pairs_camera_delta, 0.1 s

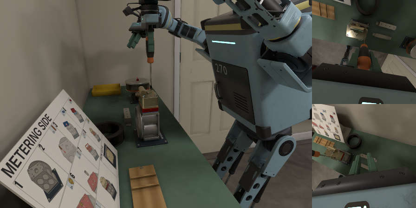R -121 -288 974, -44 88 -16, -70 -23 68, 20. L -24 -221 785, 2 93 36, -21 -35 91, 29. Base. Camera 1276, -3 -94 -35

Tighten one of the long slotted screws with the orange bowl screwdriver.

R: position x=+0 y=+0 z=+0 | L: position x=+2 y=+3 z=-3 rotation rx=-0.7 ry=+0.1 rz=+0.0 grip=-18 | base forward=+0 left=+0 turn_left=+0.0
